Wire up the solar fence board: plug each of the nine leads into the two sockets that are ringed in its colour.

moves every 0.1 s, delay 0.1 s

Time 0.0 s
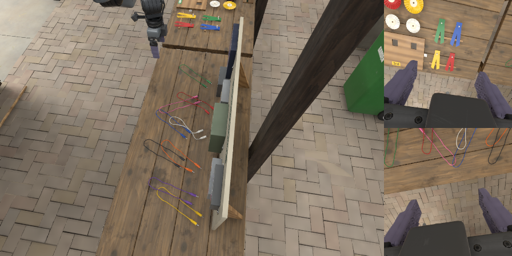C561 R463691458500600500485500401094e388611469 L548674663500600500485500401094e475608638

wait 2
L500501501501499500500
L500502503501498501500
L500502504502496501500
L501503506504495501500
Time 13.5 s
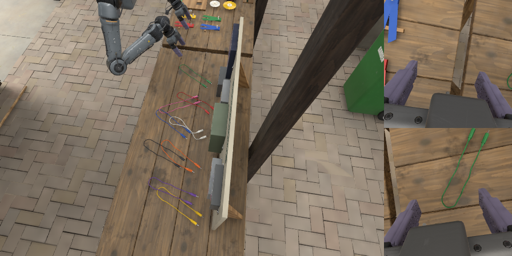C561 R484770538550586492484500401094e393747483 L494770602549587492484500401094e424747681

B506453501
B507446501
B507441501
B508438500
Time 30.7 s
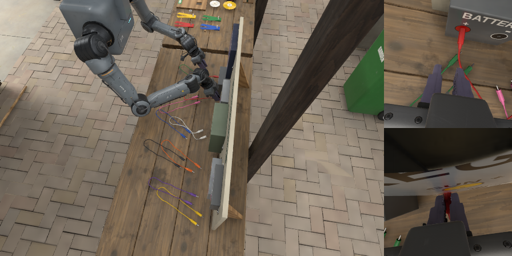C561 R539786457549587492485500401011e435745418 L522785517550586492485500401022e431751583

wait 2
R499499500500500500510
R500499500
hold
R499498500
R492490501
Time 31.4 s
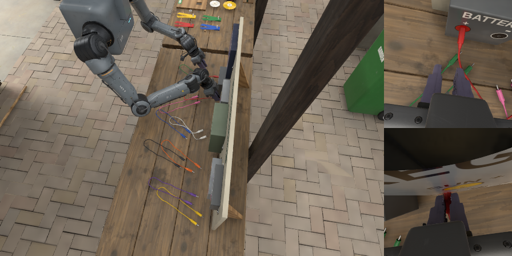C561 R539786457549587492485500401012e435745418 L521785517550586492485500401022e431751583

R481483502 L499500498500501500500
R467489501500502500500 L492503488500505500500
R457499497500505500500 L484505476500510500500
R453507491500508501500 L478507468500513500500
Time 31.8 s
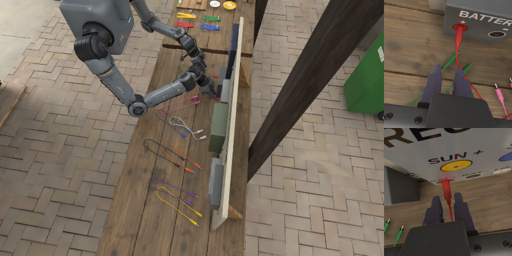C561 R526781457549586491481500402021e424749416 L518786511549586488477500403022e431751583

R455511485500510501500 L476508464500515500500
R457514481500512500500 L476508463500515500500
R458515478500514500500 L475508462500515500500
R459516476500515500500 L475508462500516500500
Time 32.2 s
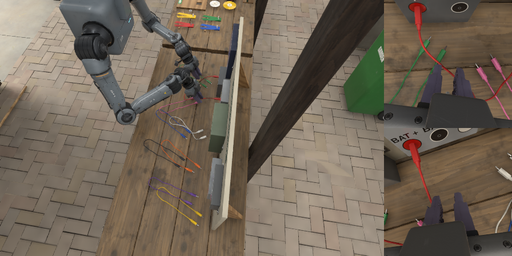C561 R508786451547587483466500406021e412747402 L509789497546586479458500409022e434751582

R460516477500514500500 L476508464500515501500
R466513481500512500500 L480506470500512501500e506501490
R474509486500509500500 L485504478499509500500e506499494
R487505493500505500500 L493503490500505500500
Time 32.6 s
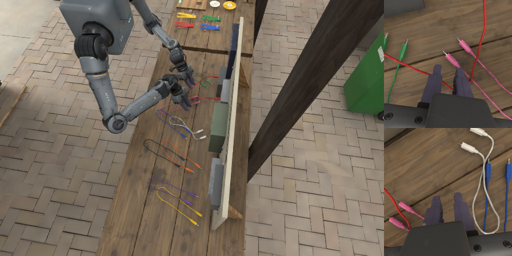C561 R491792440543586474447501415021e407740388 L498792481540587470439500421022e437751578

L498501497500502500500
hold
L500500501
hold
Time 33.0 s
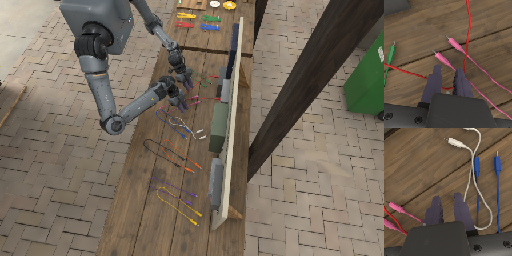C561 R490793440543586473446501416021e406739388 L498793481539587469438500422022e437751578

hold
B500498500
B498489500
B497477500
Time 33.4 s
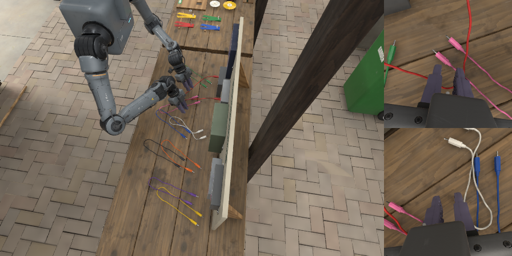C561 R490793439543586473446501416021e406739386 L498793480539587469438501422022e436751576

B495466500
B494456500
B492447501
B492442501
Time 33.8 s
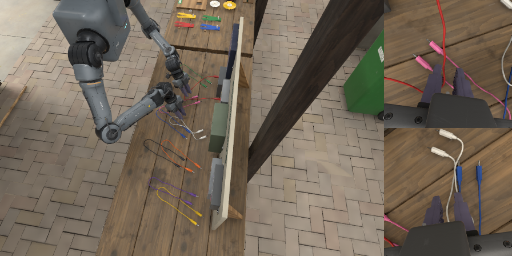C561 R485793424542586473446500416021e401739368 L493793465539587469438500422022e430751558

B491439500
B491438500
B492439501
L500500500 B492443501
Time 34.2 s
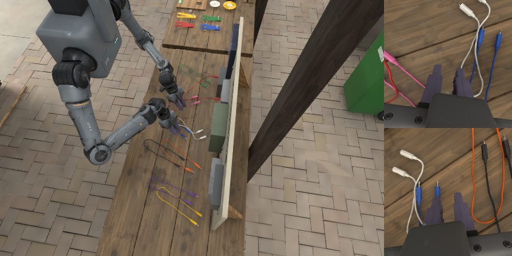C561 R476793394542586473446500416021e393739341 L484793435539587469438500422022e423751532

B493449500
B494457500
B495467500
B497479500
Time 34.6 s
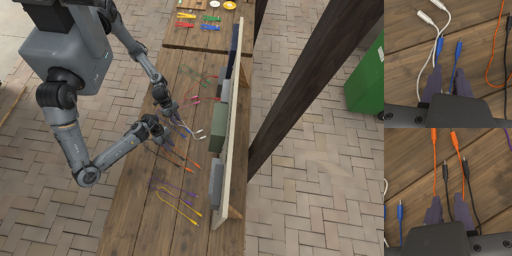C561 R471793374543586473446500416021e387739322 L478793415539586469438500422022e417751512

B499490500
hold
hold
hold
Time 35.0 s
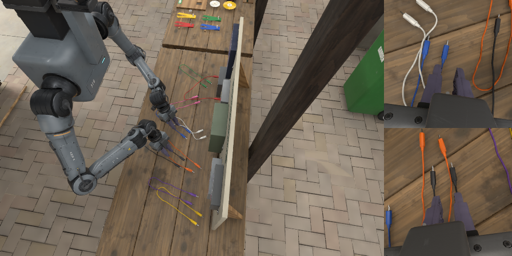C561 R470793372543586473446501416021e387739320 L478793413540587469438500422022e416751510

hold
hold
hold
R497501484 L502502483
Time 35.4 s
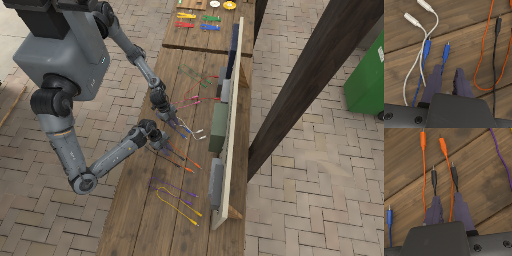C561 R470793372543586473446500416021e387739320 L478793413539587469438500422022e416751510

R494502467 L504504465
R491502454 L505504451
R491502451500499500500 L506505448
R491502451 L506505449
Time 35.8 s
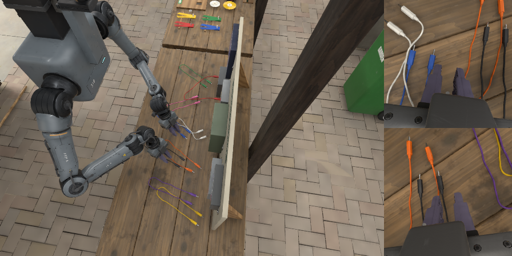C561 R467793357542587473446500416021e371737316 L480795397539587469438500422022e426750495

R491502452500499500500e462497505 L506505450
R492501458e472496503 L505504457
R495500468e482497503 L504503467
R497500484e491499502 L502501484
